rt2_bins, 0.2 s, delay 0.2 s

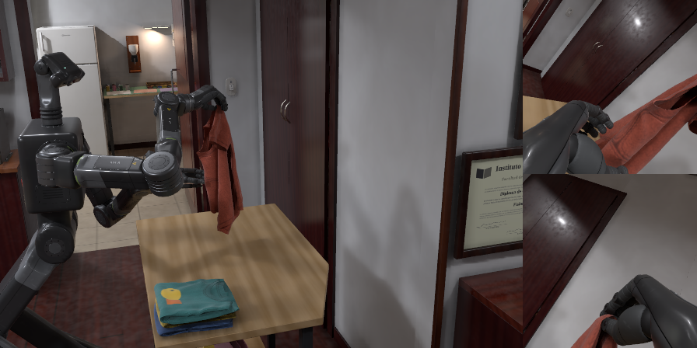R 539 -4 508, 68 40 -61, 58 21 79, 0, tips 15 41 124, 21 52 126, 4 48 126, -12 46 122, -28 48 109. L 467 7 260, 94 -31 -14, -31 -95 0, 58, tips 15 -11 125, 21 -83 125, 4 -83 126, -13 -84 121, -28 -85 109. Base. Camera 208 -1812 834, 24 92 -30, 97 -26 -3

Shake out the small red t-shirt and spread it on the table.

0 128 128 128 128 128 128 255 128 128 128 128 128 128 128 128 128 128 128 128 128 128 128 130 128 128 128 128 128 102 128 128 128 128 128 128 128 128 128 128 128 128 128 128 128 128 128 128
